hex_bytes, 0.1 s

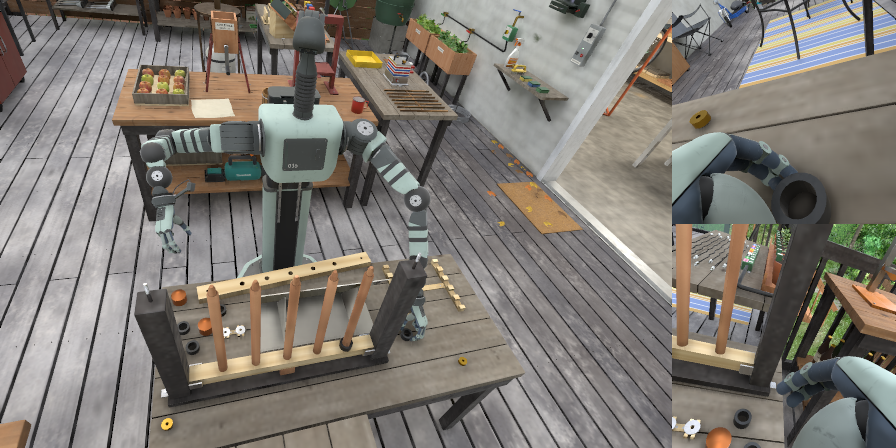R -347 858 766, 48 87 -8, -17 0 -99, 65, tips 13 0 104, 20 78 105, 5 78 105, -8 34 55. L 440 1157 693, -36 90 -25, -71 -9 70, 36, tips 13 -15 104, 20 -64 105, 5 -63 105, -8 -34 50. Base. Camera 1814, 10 68 73, 99 -15 0

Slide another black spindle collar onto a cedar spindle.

8008008008008008002F88008008008008008008008008008008008008208077BB800800800BC08008008008008008008008008008007F37F5800800800
